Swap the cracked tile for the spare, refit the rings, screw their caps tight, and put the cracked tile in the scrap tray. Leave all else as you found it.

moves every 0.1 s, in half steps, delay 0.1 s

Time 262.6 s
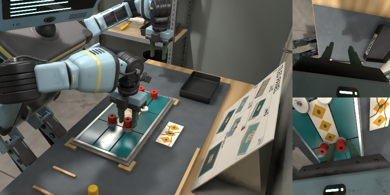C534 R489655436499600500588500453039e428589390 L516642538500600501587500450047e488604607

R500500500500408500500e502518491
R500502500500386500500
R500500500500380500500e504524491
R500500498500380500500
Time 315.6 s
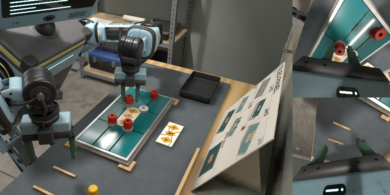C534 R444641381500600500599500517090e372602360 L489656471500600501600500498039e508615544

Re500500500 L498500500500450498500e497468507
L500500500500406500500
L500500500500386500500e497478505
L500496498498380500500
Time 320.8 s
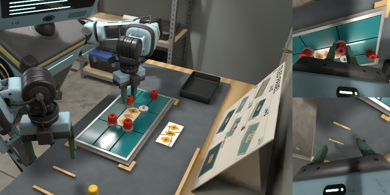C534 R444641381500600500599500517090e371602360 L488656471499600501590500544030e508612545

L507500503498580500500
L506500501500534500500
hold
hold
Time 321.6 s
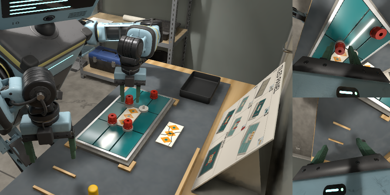C534 R444641381500600500599500517090e372602360 L489656471500600501600500498039e508613545

L498500500500420500500e498484502
L500500500500392500500
L500498500500382500500
L500500500500380500500
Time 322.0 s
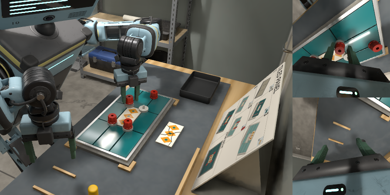C534 R444641381500600500599500517090e371602360 L489656471500600501584500555039e508611545

L500500500500378500500e498486502
L500500500500378500500
L500500500500380500500
L500502500500380500500e497480505
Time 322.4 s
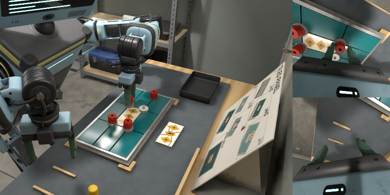C534 R444641381500600500599500517090e371602360 L488656472500600501508499600039e508608546

L500498498500380498500
L500498500500380500500
L500498500498380500500
L500500500500380500500
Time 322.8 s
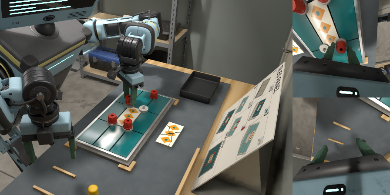C534 R444641381500600500599500517090e371602360 L489656471500600501427499569039e507604546

L500500500500380500500e494476501
L500500500500380500500
L500500500500380500500
L500500498500380500500
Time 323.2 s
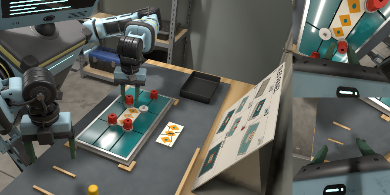C534 R444641381500600500599500517090e371602360 L489656472500600501401500486039e506600546

L500500498500380500500e494478501
L498500500500380500500
L498500500500380498500
L500500500500380500500e492476500
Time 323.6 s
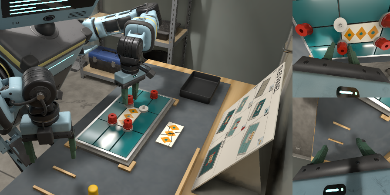C534 R444641381500600500599500517090e371602360 L488656471500600501449501414039e505596546

L500498500500380500500
L500500500500380500500
L500500498500380500461
L500500500500412500500e490476500
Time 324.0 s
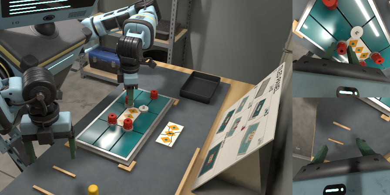C534 R444641381500600500599500517090e371602360 L489656471500600501536501407037e503591546

L500500500500458500500
hold
hold
L500500500500532500500
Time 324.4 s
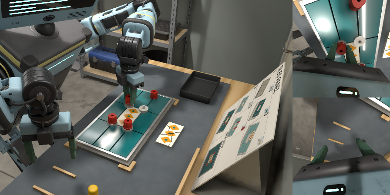C534 R444641381500600500599500517090e371602360 L489656471500600501562501421029e502589546

L500500502500580500500
L500500502500612500500
L500500502500620500500
L500500502500620500500e509522502
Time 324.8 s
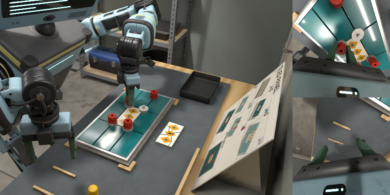C534 R444641381500600500599500517090e371602360 L489656471500600501494501400029e504594546

L501500504500620500500
L501500504500620500500
L501500506500620500500
L501500506500622500500e505516503
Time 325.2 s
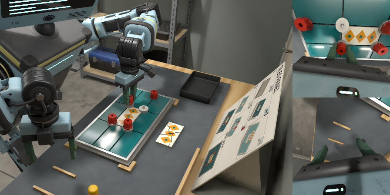C534 R444641381500600500599500517090e371602360 L488656471500600500425500433029e506599546

L502500508500620500500
L504500507502620500500
L504500507502620500500
L505500507502620500500e504518501
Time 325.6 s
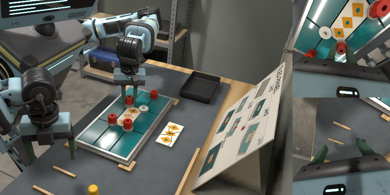C534 R444641381500600500599500517090e371602360 L488656471500600500402500518028e507603546

L505500507502620498500e502510502
L505500507502620498500e502512502
L505500507502620500500e504518499
L507500507502620498500e505518503
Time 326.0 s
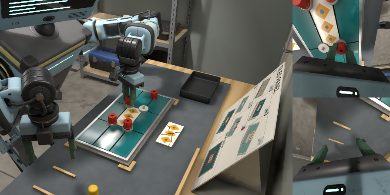C534 R444641381500600500599500517090e372603360 L488656471499600500452499588028e507607546

L507500507500620498500e503512504
L507500505500620498500e502514500
L507500505500620498500
L507500505500620498500
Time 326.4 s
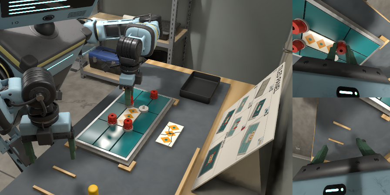C534 R444641381500600500599500517090e371602360 L488656471499600500539500592028e508610545

L507500505500620498500e502508502
L507500505500618498500
L507500505500616498500
L507500505500588498500
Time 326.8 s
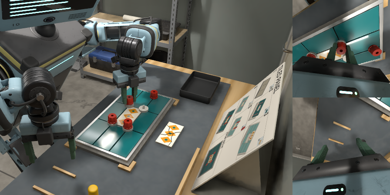C534 R444641381500600500599500517090e372603360 L488656471499600500596500528028e508613545

L507500505500544498500
hold
hold
L505500505500498498515
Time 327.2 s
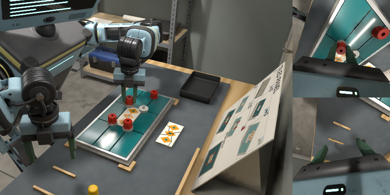C534 R444641381500600500599500517090e372603360 L488656471499600501600501498028e508614545

L505500505500498498511
L504500501500500500500
hold
L498500498500492500500
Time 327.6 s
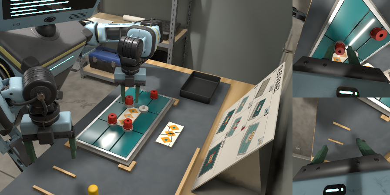C534 R444641381500600500598500517090e372603360 L489656472500600501600500498039e508614545

L498500500500452498500
Re500500500 L500500500500410500500e495464505
L500500500500388500500
L500498500500382500500e495468507
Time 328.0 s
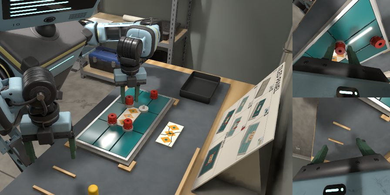C534 R444641381500600500599500517090e372603360 L489657471500600501591500542039e508609546

L500500500500380500500
L502500500500378500500
L500500500500380500500
L500500500498380500500e496484503
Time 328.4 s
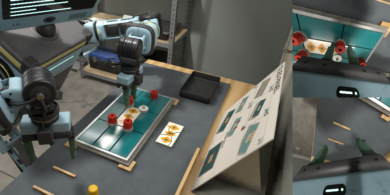C534 R444641381500600500599500517090e372603360 L489657471500600501524499597039e507605546

L498500498498380500500
L500498500500380500500e494476501
L500500500500384500500
L500500500500388500500e498494500
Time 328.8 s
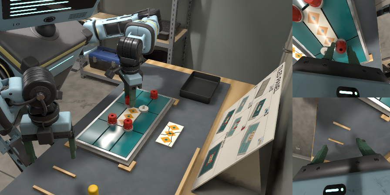C534 R444641381500600500599500517090e372603360 L489656471500600501439499579039e506601546

L500500500500388500500
L500500500500384500500
L500498500500382500500e492474502
L498500500500380500500
